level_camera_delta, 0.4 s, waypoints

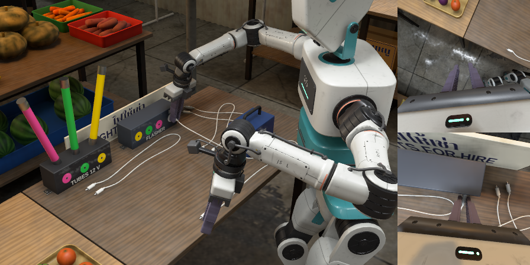R -93 1015 1702, -17 97 14, 64 0 77, 14. L 21 831 903, -24 97 3, 12 0 99, 30. Base. Camera 1068, 0 54 84, 100 0 0

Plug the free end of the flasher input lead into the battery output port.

R502497499500500500513 L500502502 B500500500
